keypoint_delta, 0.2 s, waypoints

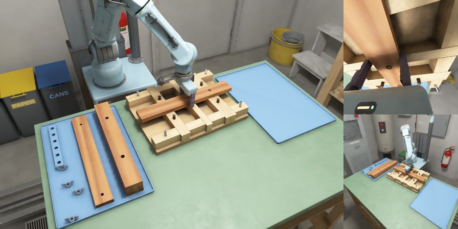R 48 744 896, 0 100 -1, -47 1 88, 68. Base. Camera 821, 0 69 72, 100 0 0

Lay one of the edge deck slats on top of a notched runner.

R499500501500500500500500500 B500500500
